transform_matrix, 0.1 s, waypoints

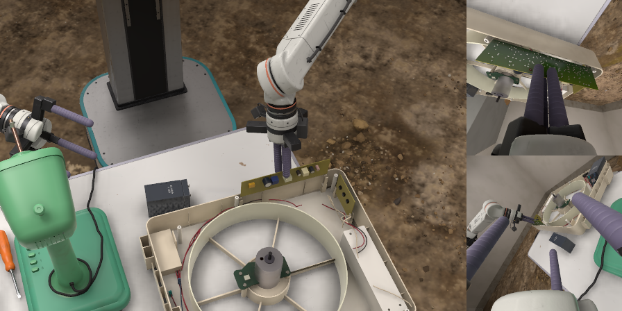R 620 -313 236, 70 71 -7, 72 -70 1, 116. L 744 108 129, 32 -1 -95, -44 88 -16, 9. Camera 1512 -353 1353, -55 24 -80, 36 93 3
right matrix: 0.042 0.716 0.697 0.620 0.057 -0.698 0.714 -0.313 0.997 0.010 -0.070 0.236; gripper: 0.116
left matrix: -0.841 -0.439 0.315 0.744 -0.466 0.885 -0.012 0.108 -0.274 -0.157 -0.949 0.129; gripper: 0.009

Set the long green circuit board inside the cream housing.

right matrix: 0.041 0.716 0.697 0.619 0.058 -0.698 0.714 -0.312 0.997 0.011 -0.070 0.236
left matrix: -0.841 -0.439 0.317 0.745 -0.466 0.885 -0.012 0.108 -0.275 -0.158 -0.948 0.126; gripper: 0.000
